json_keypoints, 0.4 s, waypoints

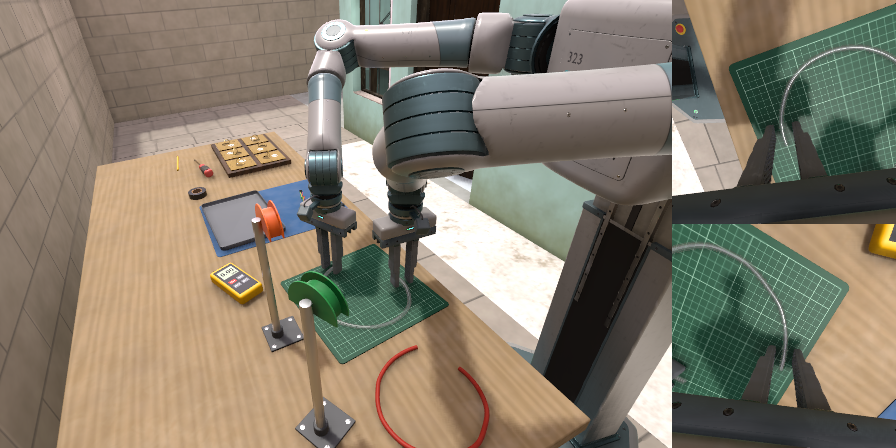R 545 -213 19, 0 0 -100, 60 -80 0, 26. L 401 -115 19, 0 1 -100, 99 12 0, 26. Camera 689 511 606, -18 -82 -54, -97 25 -5
{"right": {"points": [545.4, -212.7, 138.6, 531.1, -194.4, 18.7, 558.6, -230.7, 18.5]}, "left": {"points": [401.7, -115.5, 139.1, 423.9, -112.2, 19.0, 378.5, -117.5, 19.2]}}

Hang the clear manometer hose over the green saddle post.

{"right": {"points": [545.5, -211.9, 137.1, 539.6, -203.8, 17.1, 551.7, -219.8, 17.1]}, "left": {"points": [400.4, -115.5, 135.4, 410.7, -114.4, 15.5, 390.9, -116.8, 15.4]}}
